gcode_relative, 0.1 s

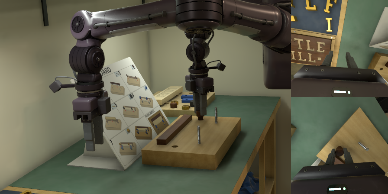R 366 -139 79, 0 0 -100, -70 72 0, 27. L 516 420 145, 0 0 -100, 0 -100 0, 42. Base. Camera 31 1461 514, 31 -92 -22, -95 -30 -6

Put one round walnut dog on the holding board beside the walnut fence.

T1 G91 G1 X-0.2 Y-0.4 Z-3.6 A0.0 B0.0 C0.0 S0.4
